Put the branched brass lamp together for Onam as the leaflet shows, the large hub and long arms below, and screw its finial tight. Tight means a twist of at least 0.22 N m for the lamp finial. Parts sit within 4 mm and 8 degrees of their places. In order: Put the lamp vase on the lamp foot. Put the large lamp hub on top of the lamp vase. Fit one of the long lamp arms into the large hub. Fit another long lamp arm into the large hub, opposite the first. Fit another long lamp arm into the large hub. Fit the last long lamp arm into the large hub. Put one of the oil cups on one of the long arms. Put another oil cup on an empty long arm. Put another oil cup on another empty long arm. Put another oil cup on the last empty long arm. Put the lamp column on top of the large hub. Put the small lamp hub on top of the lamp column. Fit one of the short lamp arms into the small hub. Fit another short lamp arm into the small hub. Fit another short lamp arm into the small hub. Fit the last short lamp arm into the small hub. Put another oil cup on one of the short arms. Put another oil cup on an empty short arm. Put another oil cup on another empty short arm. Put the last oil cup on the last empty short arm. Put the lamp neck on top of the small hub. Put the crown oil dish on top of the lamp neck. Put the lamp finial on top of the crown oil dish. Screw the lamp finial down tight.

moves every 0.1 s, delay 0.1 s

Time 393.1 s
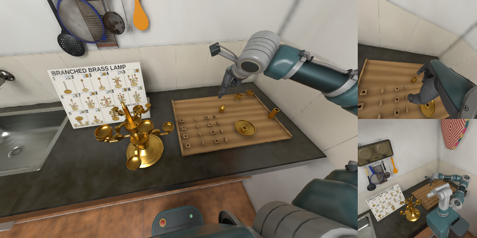C550 R551580360484598506539500592042t515508625i515585626m506544574r490540566l479539559e613543280 E490550

R553519541502510503500
R553519541502509503500
R553519541502509503500
R553518540502509503500e497502506
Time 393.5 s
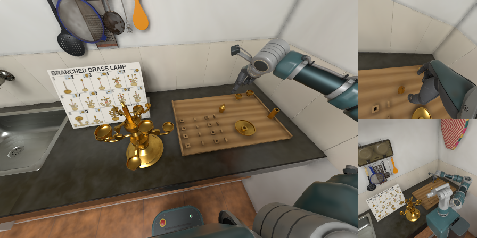C550 R574588377481598510550501586042t515508625i515585626m506544574r490540566l479539559e614547279 E490550

R552518541503509503500e494499511
R552518541503509503500e491500516
R552519541503508502500
R550520540503508502500
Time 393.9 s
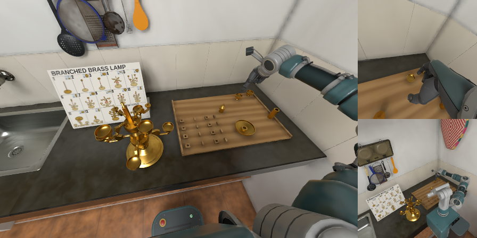C550 R596597393479597514560501580042t515508625i515585626m506544574r490540566l479539559e611548284 E490550

R547522538503508502500
R542525535503507502500
R535527529502506501500
R527529523502505501500
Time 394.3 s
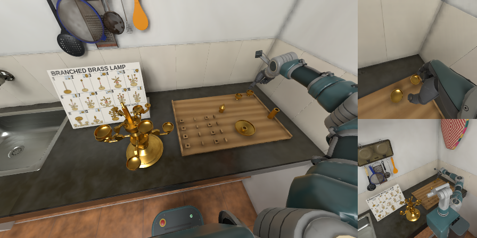C550 R615607407478596518567501574042t515508625i515585626m506544574r490540566l479539559e602552296 E490550

R516528515502504501500
R507526509502504501500
R501519504
R498513501
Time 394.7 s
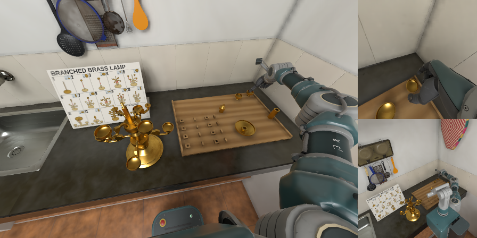C550 R621618412478595521571501571042t515508625i515585626m506544574r490540566l479539559e594559303 E490550

R498507499
hold
hold
hold
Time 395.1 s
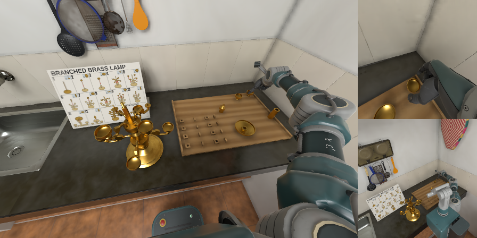C550 R621620412478595521571501571042t515508625i515585626m506544574r490540566l479539559e594560304 E490550

R497499498
Rt500502500i500498500
R496503497501500500500t500504500i500495500
R496506497
R497509497t500504500i500495500
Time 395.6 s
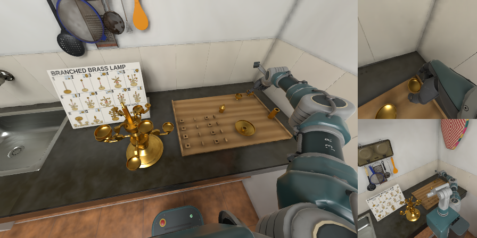C550 R620622412478595522571500571037t515511625i515581626m506544574r490540566l479539559e594561304 E490550

R498508498t500504500i500495500
Ri500495500
R498500497t500503500i500495500
Rt500504500i500495500
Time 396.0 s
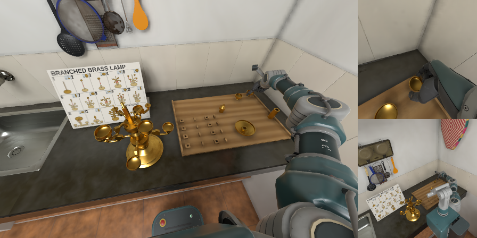C550 R620624412478595522571500571031t515514625i515577626m506544574r490540566l479539559e593562304 E490550

Rt500504500i500495500
Rt500504500i500494500
R498499497t500504500i500499500
Ri500496499
Rt501510498i501489497m500500498r500500498l500500498
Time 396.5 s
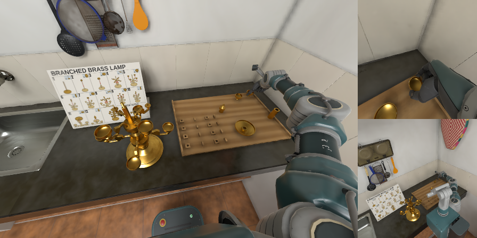C550 R620624412478595522571500571025t515518625i515573626m506544574r490540566l479539559e593562304 E490550

Rt501516497i502482496m500500497r500500497
Rt501517497m500500497l501500497
Rt501518497i502482496m500500497r500500497
Rt501518496m500500497r500500497l501501498
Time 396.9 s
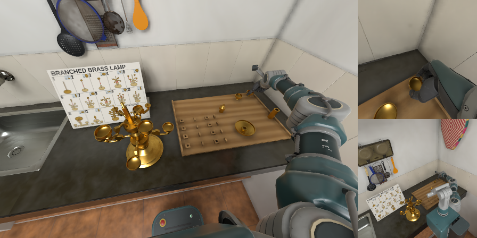C550 R620624412478595522571500571023t515519624i516571625m506544571r490540563l479539557e593562304 E490550

Rm500500497r500500497l500500498
Rm500500497r500500497l500500498
hold
R497497496m500500497r500501497l500501498
hold
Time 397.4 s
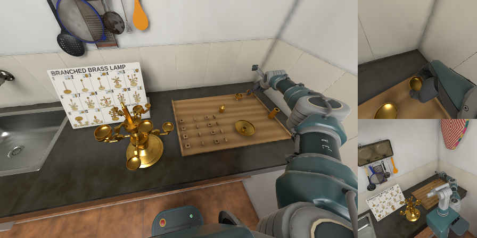C550 R620624412478595522571500571023t515519624i515571625m506544567r491540560l479540554e593562304 E490550

Rm500500497l500501498
hold
Rm500501498r499501499
hold
R498494497l500501499
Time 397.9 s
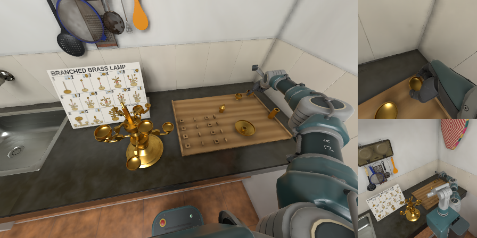C550 R620624412478595522571500571023t515519624i515571625m506544563r490541557l479541552e594562303 E490550

R498487497r500501499
R492474496500500499500e506486495
R482461494500499499500e512477490
R467454492e514475488
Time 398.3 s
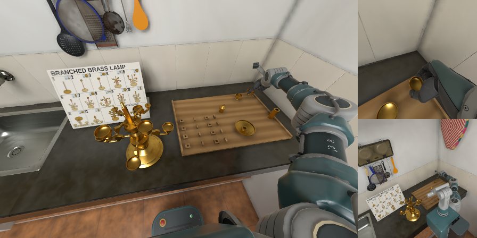C550 R619619412478595522571500571024t515519624i515571625m506545563r490542556l478542551e595559302 E490550

R452457489500498500500e512477487
R441464488500498500500
R436472487499497500500
R434476487499497500500
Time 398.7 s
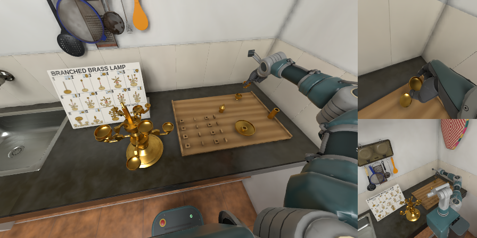C550 R602603409478595522569499572024t515519624i515571625m506545563r490542556l478542551e601549297 E490550

R433478487499497500500e495489504
R432480487e491489508
R432479487499497500500e487488512
R433480485499497500500e486489512
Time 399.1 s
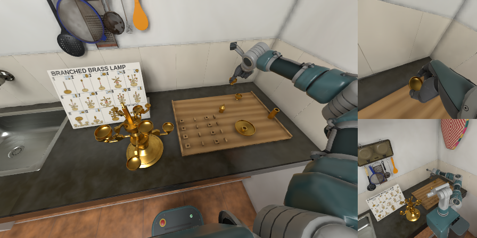C550 R576595404478595521567500574024t515519624i515571625m506545563r490542556l478542551e600545297 E490550

R434479484499497500500e483488514
R434479482499497500500e481488515
R435479480499497500500e479486515
R436479477500497499500
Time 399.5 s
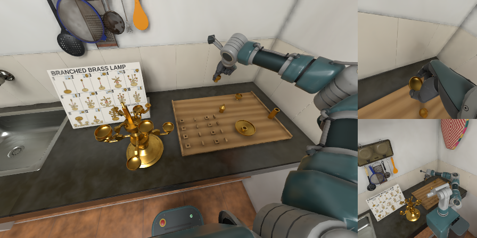C550 R546585398477596519564500577024t515519624i515571625m506545563r490542556l478542551e592538304 E490550

R437479475500497499500
R438479473499497500500
R439480470499497500500e473484513
R440479468500497500500e471481512
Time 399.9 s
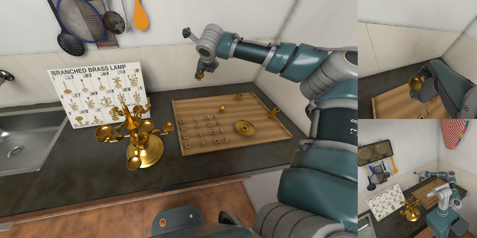C550 R521577388477596517561500580024t515519624i515571625m506545563r490542556l478542551e582532310 E490550

R442478465500497500500e469481511
R443478463499497500500e468483510
R445480460499497499500e466484509
R446479459e464482507
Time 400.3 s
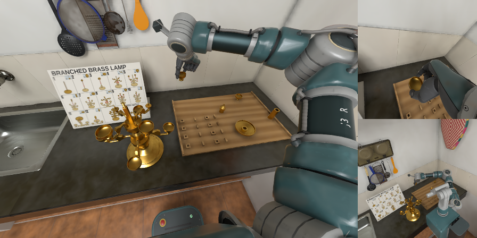C550 R497569374476596516558500582023t515519624i515571625m506545563r490542556l478542551e569524314 E490550

R448480457500497499500e463482505
R448480456499497500500e461481503
R449480455499497500500e459482501
R449480455499498500500e456482499
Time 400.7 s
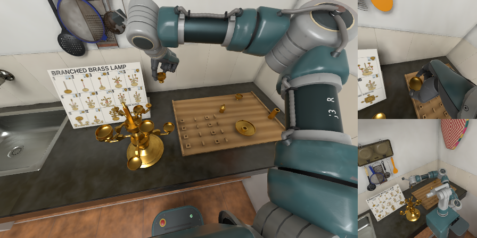C550 R476561357477596515555501584024t515519624i515571625m506545563r490542556l478542551e553517315 E490550

R450481455500498500500e454484496
R451484456500497499500e454478490
R453489457e455476485
R457497462499498500500e458483486
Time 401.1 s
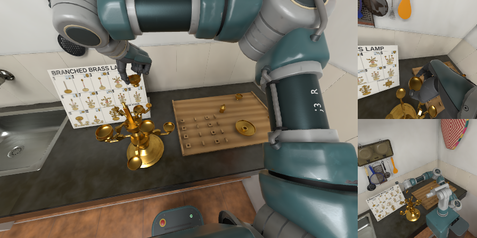C550 R459554342477596514552500585023t515519624i515571625m506545563r490542556l478542551e539510313 E490550

R463507467
R474515477
R485521485500499500500
R493521493
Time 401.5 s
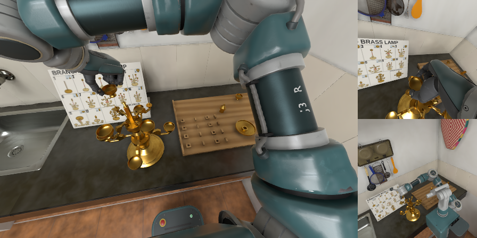C550 R444556329477596513551501586023t515519624i515571625m506545563r490542556l478542551e524506309 E490550

R498516496
R500510498
R500505499
R500502499
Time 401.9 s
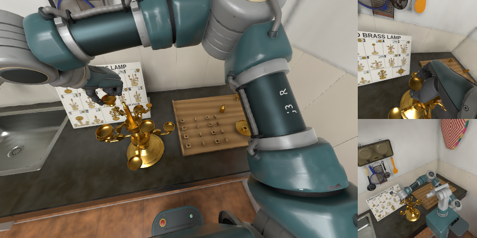C550 R442563327477596513550501586023t515519624i515571625m506545563r490542556l478542551e522510310 E490550

hold
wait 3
R500500499
R501501500
hold
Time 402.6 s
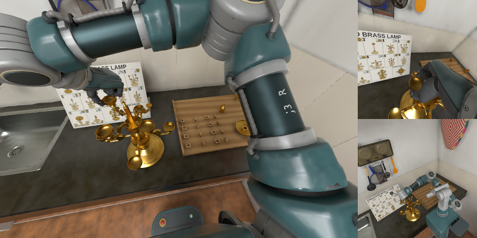C550 R442564327477596513550501586023t515519624i515571625m506545563r490542556l478542551e522510311 E490550

R501500499
hold
hold
hold
R500500499
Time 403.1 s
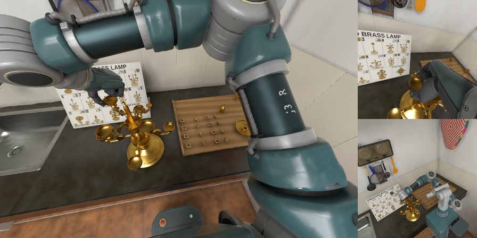C550 R442564327477596513550501586023t515519624i515571625m506545563r490542556l478542551e522510311 E490550

R500501499
R500503499
R499505499
R499506498
R500506498
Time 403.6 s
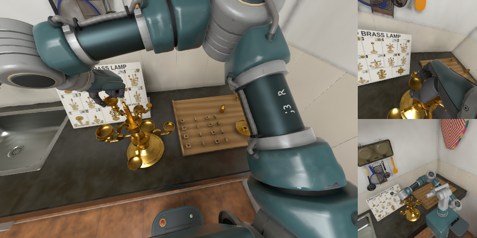C550 R442566327477596513550501586023t515519624i515571625m506545563r490542556l478542551e522511311 E490550

R500505498
R500505499
R500504498
hold
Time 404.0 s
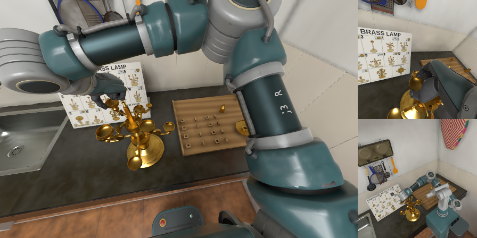C550 R443568327477596513550500586023t515519624i515571625m506545563r490542556l478542551e522512312 E490550

hold
R500500499t501514497i501484496r500501500
Rt500506499i500493499
Rt500499500i500501500r500499500
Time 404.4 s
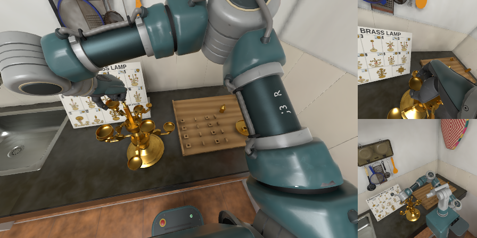C550 R443568327477596513550500586024t515519624i515571625m506545563r490543556l478542551e522512312 E490550

R500500498501500501500r500499500
R500499498t500499500i501502500
R500497498t500498500i501502500
R500492499t500496500i500505500m500500501e501494497
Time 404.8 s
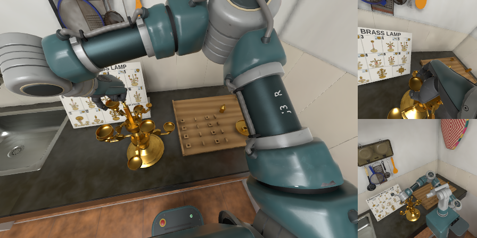C550 R443568327476596514550500587027t515517624i516574626m506545563r490542556l478542551e522512312 E490550

R502485500499500499500t500491500i500510500m500499505r500498503l500499501
R512475505499500498500t500491500i500511500m500500506r500499506l501498505
R525470512499500498500t500494500i500507500m500500506r500499505l500498504
R543479521499500498500m500500506l500500504
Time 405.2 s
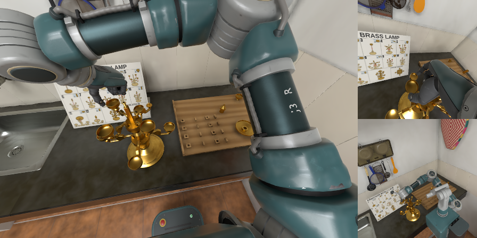C550 R448559330478597513550500587041t515508624i516585626m506544568r490540561l479540555e528508311 E490550

R555495527499500498500m500499505r500500502l500499504e555503506
R561509529499500498500r500500502l501499504e559510506
R560515529499500498500m500500502r500500502e558514503
R558519528498500497500r500500502e556517501
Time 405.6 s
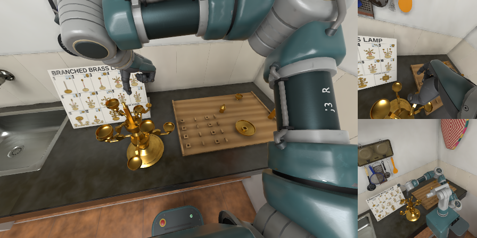C550 R468560340480597511550501587042t515507624i515585626m506543573r490540563l479539559e544509312 E490550

R557520528r500500502e554519498
R557520528499500497500r500500502e552520494
R558520528499500497500e550521491
R558519528499500497500e547521488
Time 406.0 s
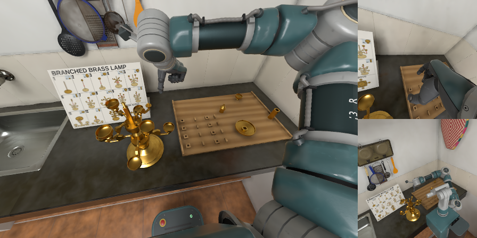C550 R495569353483598509550501587042t515507624i515585626m506544574r490540566l479539559e571518310 E490550

R557519528499500497500e543521486
R557520528499500497500e539522485
R557520528499501497500e536521484
R558520528499501497500e533520483
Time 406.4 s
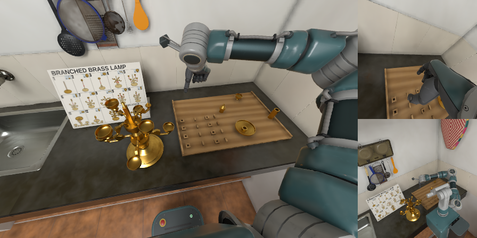C550 R519578365487599506550501587042t515507624i515585626m506544574r490540566l479539559e588527304 E490550

R558520528499500497500e528518483
R557519528499500497500
R557519528499500497500
R557520528499500497500
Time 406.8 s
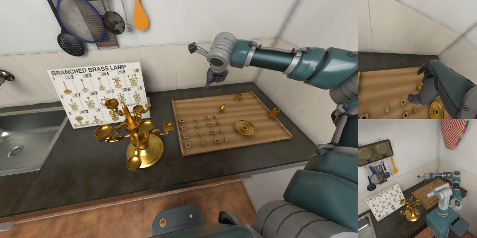C550 R543586377491600504550501587042t515507624i515585626m506544574r490540566l479539559e598534298 E490550

R558520528499500497500e513512490
R558519528499500497500
R557518529
R556520528500501498500
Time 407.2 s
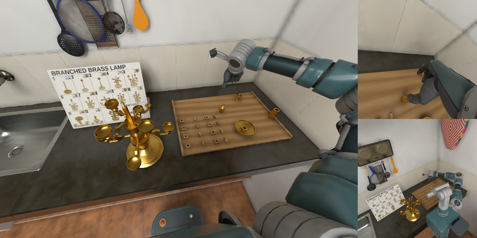C550 R567595388494600502549501587042t515507624i515585626m506544574r490540566l479539559e602539295 E490550

R555522527500501497500
R551524525499500497500e495510507
R545526523e492511511
R536527519500500498500e490512513
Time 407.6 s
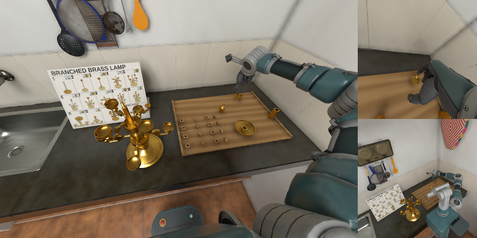C550 R589605399497600500550502587042t515507624i515585626m506544574r490540566l479539559e600544297 E490550

R528529514e490513513
R517527509
R509524505501500499500
R502518502
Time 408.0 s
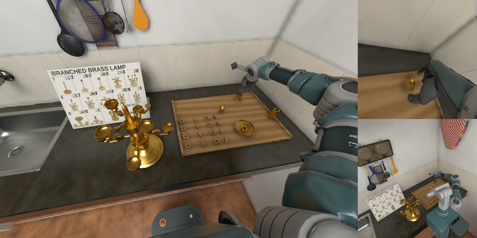C550 R598615403499600500550501587042t515507624i515585626m506544574r490540566l479539559e598547300 E490550

R499513499
R499507498
hold
R499500499
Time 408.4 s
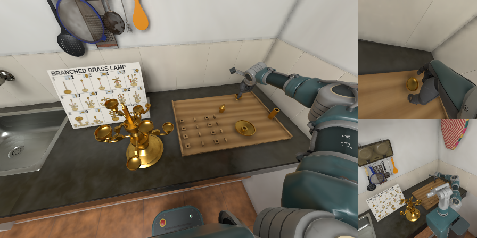C550 R598620404500600500550500587042t515507624i515585626m506544574r490540566l479539559e597550301 E490550

hold
hold
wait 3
R498498498
hold
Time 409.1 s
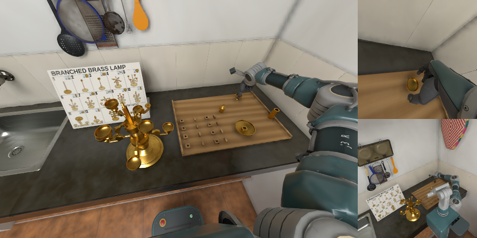C550 R598620404500600500550500587042t515507624i515585626m506544574r490540566l479539559e597550301 E490550

hold
hold
R499502498t500505500i500496500
R499506498
R499509498
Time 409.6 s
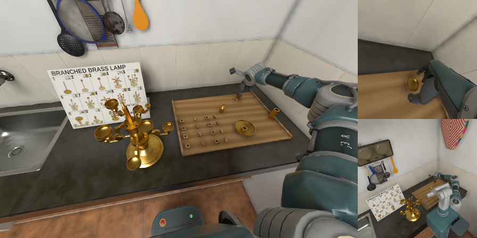C550 R598621404500600500550500587037t515511624i515583626m506544574r490540566l479539559e597551301 E490550

R499509498t500504500i500496500
R499505498i500495500
Rt500503500
R498499499t500504500i500495500
